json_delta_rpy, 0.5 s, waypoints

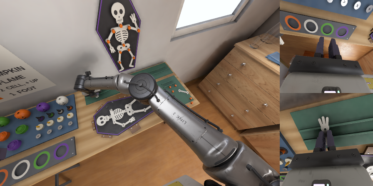R 620 163 31, 29 2 -96, 9 -100 1, 9. L 358 481 179, 0 0 -100, 9 -100 0, 18. Camera 222 -21 584, 46 -16 -87, -32 -95 0

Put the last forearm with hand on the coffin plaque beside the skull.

{"right": {"position": {"x": -15.6, "y": -9.4, "z": 30.2}, "rotation": {"roll": 0.0, "pitch": -0.1, "yaw": 15.6}, "grip": 0.00}, "left": {"position": {"x": 0.0, "y": -0.1, "z": 0.0}}}
